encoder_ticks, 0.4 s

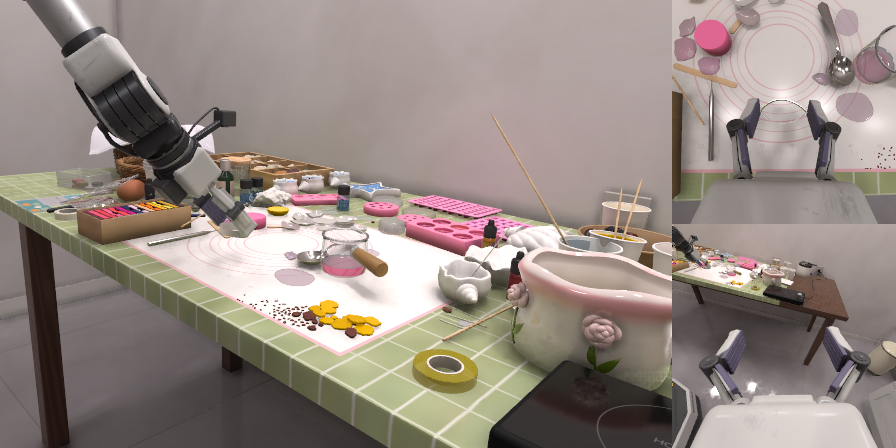R joints 139 50 97 61 -55 28, 608 -353 1008, 56 82 -14, 82 -53 19, 96. L joints 125 47 88 50 26 117, 606 649 806, 48 45 -75, 68 -74 0, 61. Torso joints 579. Camera 721 -111 1012, 5 96 -26, 100 -4 5
3628,2620,3153,2747,1418,2364,96,3470,2582,3054,2615,2338,3380,61,579

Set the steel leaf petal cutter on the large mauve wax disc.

3629,2621,3154,2747,1419,2364,96,3403,2438,2978,2714,2262,3379,56,579
